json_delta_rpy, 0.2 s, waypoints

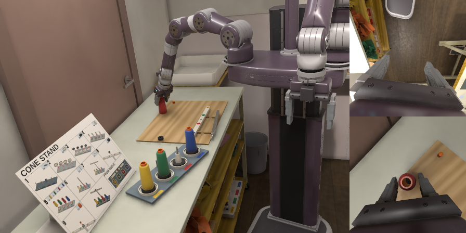R -80 -730 84, -20 -45 -87, -91 40 0, 54. L 457 180 347, 0 0 -100, 0 100 0, 94. Base. Camera 1331 353 795, -74 -53 -42, -52 84 -13

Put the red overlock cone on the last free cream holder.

{"right": {"position": {"x": 0.0, "y": -0.4, "z": 0.8}, "rotation": {"roll": -0.1, "pitch": 0.0, "yaw": 0.0}}, "left": {"position": {"x": 0.0, "y": 0.3, "z": -0.1}}, "base": {"forward": 0.1, "left": 0.0, "turn_left": 0.0}}
